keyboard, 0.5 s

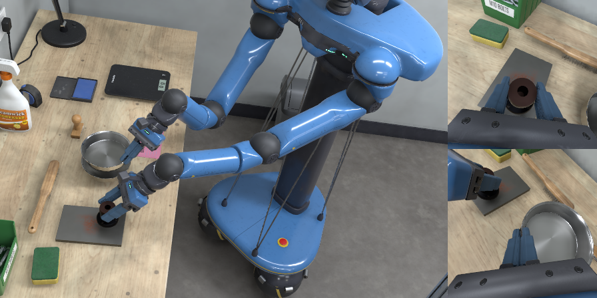R -108 1239 1099, -55 72 -43, -80 -32 51, 4. L -143 1269 931, -72 66 -22, -29 0 96, 45. Camera 1344, 11 72 69, 99 -15 0

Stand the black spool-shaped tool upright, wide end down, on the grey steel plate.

R> f1 x4 L> a1 f12 x10
